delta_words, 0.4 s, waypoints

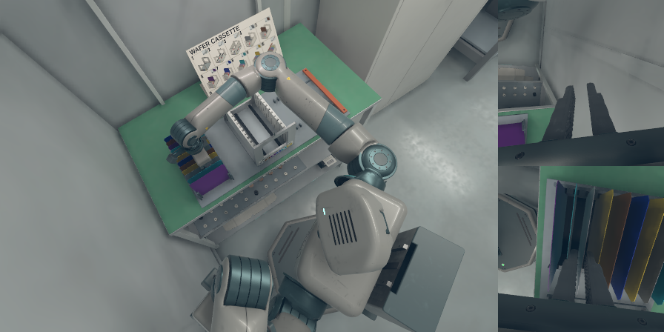R -277 940 391, 0 100 0, -54 0 84, 12. L -160 645 -63, -40 90 -18, -55 -39 -74, 20. Base. Camera 1948, -11 92 37, 99 12 0

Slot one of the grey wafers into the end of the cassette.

R right 0 close 12 L right 0 tipaway 0 B500500500
